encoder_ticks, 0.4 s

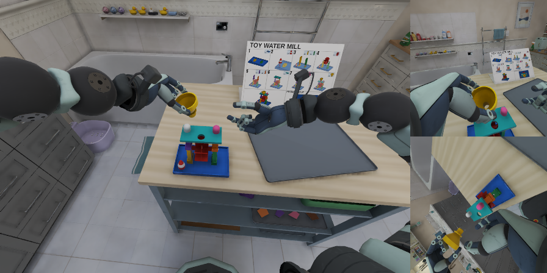R joints 127 83 80 128 38 -29 92, 431 -155 278, 34 92 20, 18 14 -97, 20, tips 13 17 105, 13 62 106, 6 37 62, -9 34 55. L joints 138 35 74 115 36 -1 13, 469 -41 300, -2 -72 -69, -99 11 -9, 35, tips 13 -5 105, 13 -69 105, 5 -38 53, -9 -36 47. Torso joints 667. Base. Head -12 48. Camera 131 -17 548, 65 -14 -74, -21 -98 0
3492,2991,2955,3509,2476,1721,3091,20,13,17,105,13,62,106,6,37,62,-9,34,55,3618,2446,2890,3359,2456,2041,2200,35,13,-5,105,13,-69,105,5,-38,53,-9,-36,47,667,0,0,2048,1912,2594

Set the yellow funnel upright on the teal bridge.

3546,3032,2964,3501,2654,1718,2865,19,13,16,105,12,62,105,6,37,62,-9,34,55,3650,2262,2867,3275,2573,1975,2278,20,13,-17,105,13,-58,104,5,-37,54,-9,-36,47,666,0,0,2048,1913,2594
